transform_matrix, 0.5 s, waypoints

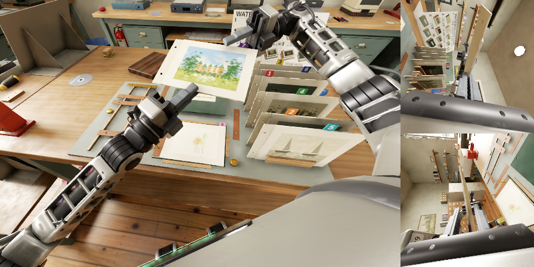R 476 -238 273, -7 98 -20, 23 -18 -96, 30. L 392 -109 227, 41 -88 26, -23 18 96, 3. Base. Head -20 52. Camera 111 -26 434, 58 -21 -79, -34 -94 0
right matrix: 0.971 0.227 -0.075 0.476 0.118 -0.183 0.976 -0.238 0.208 -0.957 -0.204 0.273; gripper: 0.030
left matrix: 0.885 -0.226 0.407 0.392 0.449 0.180 -0.875 -0.109 0.125 0.957 0.261 0.227; gripper: 0.003
base: 0.000 0.000 0.000
head: -0.350 0.907

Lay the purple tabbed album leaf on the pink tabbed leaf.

right matrix: 0.894 0.435 -0.110 0.461 0.313 -0.428 0.848 -0.386 0.322 -0.792 -0.519 0.277
left matrix: 0.866 -0.154 0.475 0.372 0.496 0.146 -0.856 -0.093 0.063 0.977 0.202 0.196; gripper: 0.000
